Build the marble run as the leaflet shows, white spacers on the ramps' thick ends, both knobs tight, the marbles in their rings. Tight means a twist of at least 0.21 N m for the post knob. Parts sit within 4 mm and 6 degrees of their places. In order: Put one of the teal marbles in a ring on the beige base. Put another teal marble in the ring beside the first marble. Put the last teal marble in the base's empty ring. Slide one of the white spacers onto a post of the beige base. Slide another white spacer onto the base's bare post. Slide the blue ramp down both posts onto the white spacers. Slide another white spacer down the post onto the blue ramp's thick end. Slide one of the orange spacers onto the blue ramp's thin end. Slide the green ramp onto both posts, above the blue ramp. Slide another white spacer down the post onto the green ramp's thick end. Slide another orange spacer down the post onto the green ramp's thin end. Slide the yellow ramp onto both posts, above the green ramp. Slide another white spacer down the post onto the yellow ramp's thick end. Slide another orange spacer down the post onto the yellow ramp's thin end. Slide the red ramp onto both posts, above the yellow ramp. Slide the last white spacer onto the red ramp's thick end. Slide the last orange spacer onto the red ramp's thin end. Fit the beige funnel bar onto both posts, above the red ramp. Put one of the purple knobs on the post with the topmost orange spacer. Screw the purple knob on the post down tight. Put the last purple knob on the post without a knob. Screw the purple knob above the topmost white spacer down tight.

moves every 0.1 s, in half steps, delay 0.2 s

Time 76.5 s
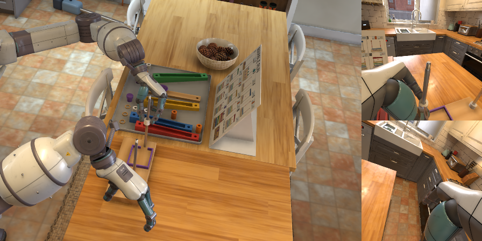C541 R495767456500600500585500447119t521486652i530630654m506630655e379772441 L505799584488582444402500521007t522462653i524424655m509445584e434792719

L500580500e492540509
L500580500e493538506
L500566500
L500548500
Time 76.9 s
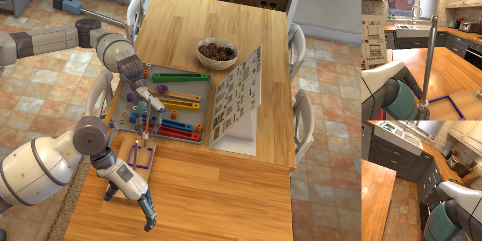C541 R495767456500600500585500447119t521486652i530630654m506630655e379772441 L505817584488582444402500521007t522462653i524424655m509445584e432800721

L500524500
L500508500
hold
hold
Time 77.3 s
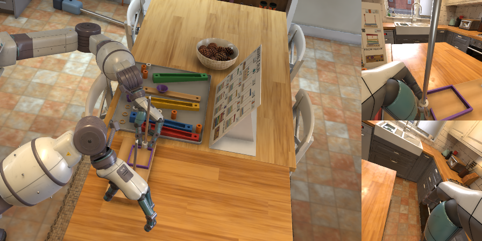C541 R495767456500600500585500447119t521486652i530630654m506630655e379772441 L505825584488582444402500521007t522462653i524424655m509445584e432803721

Lt500498500i500503499
Lt500499500i500501500
Lt500501500i500499500
hold
Lt500501500i500499500
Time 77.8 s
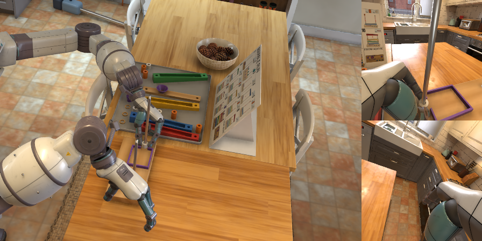C541 R495767456500600500585500447119t521486652i530630654m506630655e379772441 L505825584488582444402500521008t522462653i523423655m509445584e432803721

Lt500502500i500499500
Lt500504500i500497500
Lt500509500i499493500m500500502
Lt499513500i498490500m500501504
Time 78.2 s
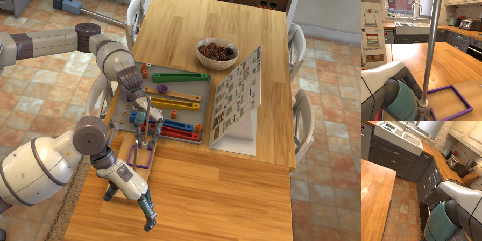C541 R495767456500600500585500447119t521486652i530630654m506630655e379772441 L505825584488582444402500521010t522463653i524422655m509445584e432803721

Lt499515500i498490500m500501506
Lt499513500
Lm500500503
Lm500499502
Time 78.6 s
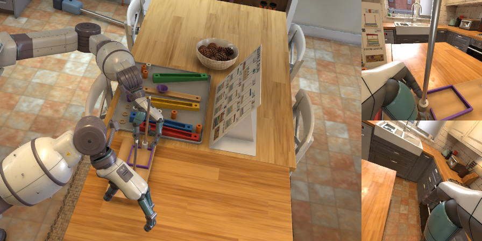C541 R495767456500600500585500447119t521486652i530630654m506630655e379772441 L505825584488582444402500521029t522478653i522410655m509446590e432803721

Lt499501500
L501498502t499499500m500500501
L502482514t500496500m500500501
L506464527500502500500t500494500
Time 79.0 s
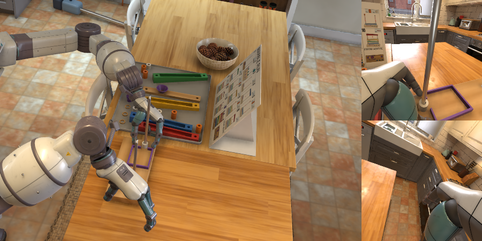C541 R495767456500600500585500447119t521486652i530630654m506630655e379772441 L505825584488582444402500521035t521483653i522409655m509446592e432803721

L510450537502506499500t500498500
L512452540503512497500t500496500i500504499m500500499
L514466540507522494500i500500499m499500500e493476512
L517484537509530493500i500499500
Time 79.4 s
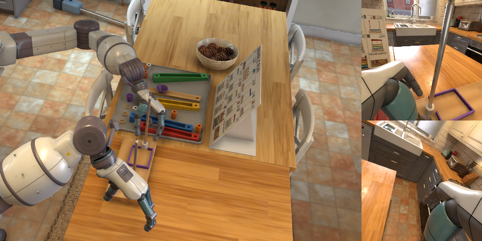C541 R495767456500600500585500447119t521486652i530630654m506630655e379772441 L507816592486583446404501527029t521477653i522410654m509446592e430800724

L515494529509534493500m500500501
L513502525510534493500
L513504525510534493500
L513504525510536493500
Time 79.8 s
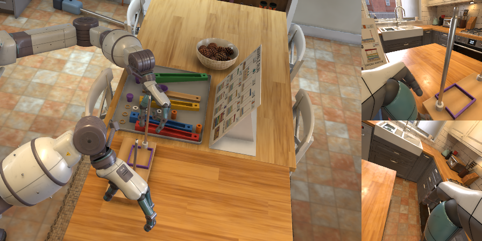C541 R495767456500600500585500447119t521486652i530630654m506630655e379772441 L509815598480587455411503546028t521476653i522408655m508446593e430798724

L513504525510536493500
L513504523510536493500
L512504526510534493500
L512504526510534493500e513494480
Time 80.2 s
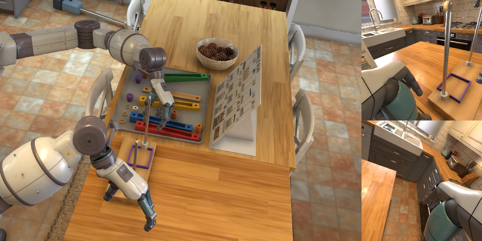C541 R495767456500600500585500447119t521486652i530630654m506630655e379772441 L511816604474591467426504567028t521476653i522408655m509446593e433800721

L511504524510536491500e514492477
L511504524510536491500e516494475
L512504526507536490500e514498477
L512504526507536490500
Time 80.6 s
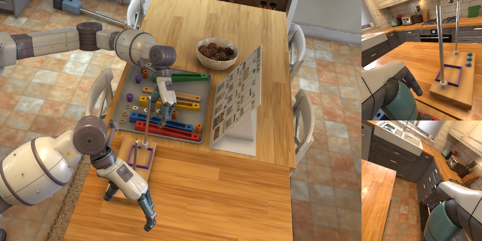C541 R495767456500600500585500447119t521486652i530630654m506630655e379772441 L514817609474594480445503584028t521476653i522408655m509446593e435799716

L512504526505534490500
L510502526505534490500
L510504526505536488500
L510504526502536487500
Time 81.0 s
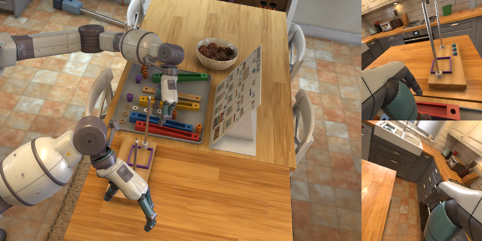C541 R495767456500600500585500447119t521486652i530630654m506630655e379772441 L516818615478597489468503595028t521476653i522408655m509446593e438799712

L510504526501534487500
L510504526502534487500e508492485
L508504527503536489500e510488483
L508504527503536489500
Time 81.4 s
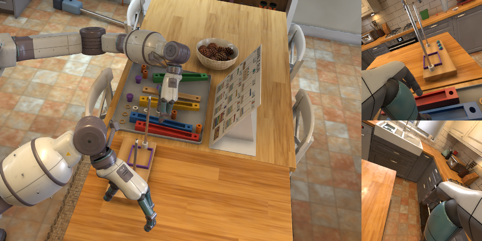C541 R495767456500600500585500447119t521486652i530630654m506630655e379772441 L518819621485599495493504600028t521476653i522408655m509446593e440799709

L510504526501534489500
L510504526502534487500
L510504526503532489500
L507502523503528489500
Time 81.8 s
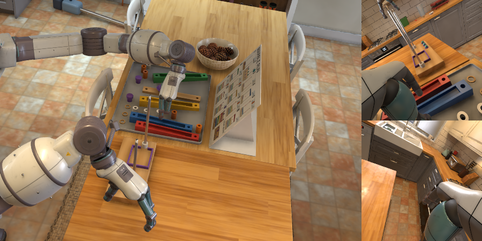C541 R495767456500600500585500447119t521486652i530630654m506630655e379772441 L520820627495600499522502598028t521476653i522408655m509446593e441798706

L505502517502522493500
L503502512501516496500
L502502506
hold
